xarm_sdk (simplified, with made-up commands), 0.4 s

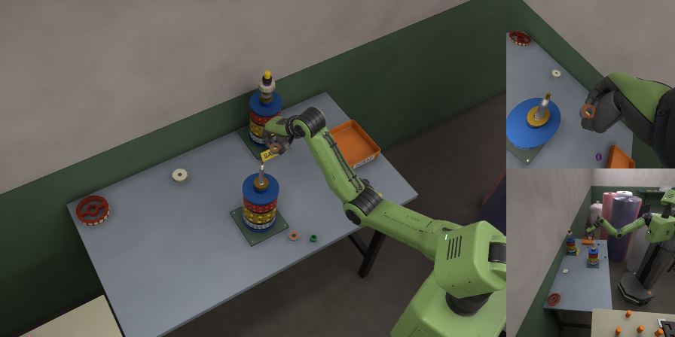R 696 -215 320, 0 -1 -100, 99 -14 0, 28, tips 15 24 124, 23 68 125, 6 67 125, -10 42 56. Base. Camera 123 600 1590, 37 -45 -81, -76 -65 2
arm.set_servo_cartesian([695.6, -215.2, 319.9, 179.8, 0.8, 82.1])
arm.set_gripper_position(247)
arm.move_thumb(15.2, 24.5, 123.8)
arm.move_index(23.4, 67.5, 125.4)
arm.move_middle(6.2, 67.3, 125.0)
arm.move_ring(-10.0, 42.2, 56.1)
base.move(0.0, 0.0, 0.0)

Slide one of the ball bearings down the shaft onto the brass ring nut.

arm.set_servo_cartesian([685.8, -157.2, 371.5, 179.9, 0.2, 89.9])
arm.set_gripper_position(119)
arm.move_thumb(16.3, 35.5, 121.9)
arm.move_index(22.5, 62.2, 124.2)
arm.move_middle(6.1, 61.5, 123.0)
arm.move_ring(-10.0, 41.4, 56.5)
